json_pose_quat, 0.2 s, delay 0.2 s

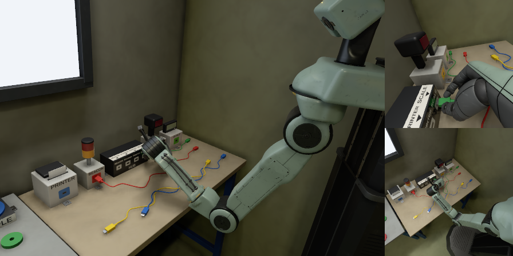R 614 -295 51, 62 -38 -69, -59 -80 -8, 2, tips 17 42 149, 24 72 151, 8 54 76, -14 52 68. Base. Camera 283 722 666, 14 -91 -40, -98 -19 10
{"arm": {"position": [0.614, -0.295, 0.051], "rotation": [0.086, 0.867, -0.303, 0.385], "gripper": 0.002, "thumb": [0.017, 0.042, 0.149], "index": [0.024, 0.072, 0.151], "middle": [0.008, 0.054, 0.076], "ring": [-0.014, 0.052, 0.068]}, "base": [0.000, 0.000, 0.000]}

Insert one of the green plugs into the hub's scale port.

{"arm": {"position": [0.633, -0.297, 0.047], "rotation": [0.085, 0.868, -0.300, 0.387], "gripper": 0.000, "thumb": [0.023, 0.068, 0.139], "index": [0.026, 0.042, 0.139]}}
